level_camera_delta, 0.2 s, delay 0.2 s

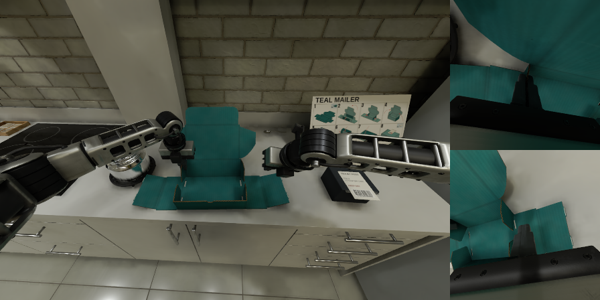R 142 372 338, -21 84 50, 97 23 2, 0. L -164 440 403, 0 99 11, 100 0 1, 2. Base. Head 0 41. Camera 1323, 0 66 75, 100 0 0

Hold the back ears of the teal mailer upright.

R586527489474490526500 L500503481537501501498 B500500500
